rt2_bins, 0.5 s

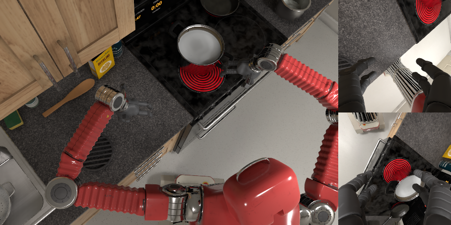R 556 7 286, 16 26 -95, 19 94 29, 90, tips 18 -55 147, 18 50 147, -18 50 147, -18 -50 147. L 371 394 232, 12 -37 -92, 12 -92 38, 90, tips 18 55 147, 18 -50 147, -18 -50 147, -18 50 147. Camera -18 332 1328, 35 -5 -94, 5 -100 8

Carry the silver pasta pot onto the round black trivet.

0 191 106 69 194 106 77 134 128 139 128 128 120 128 128 120 128 128 136 128 215 108 114 50 116 160 130 128 117 128 128 136 128 128 136 128 128 120 128
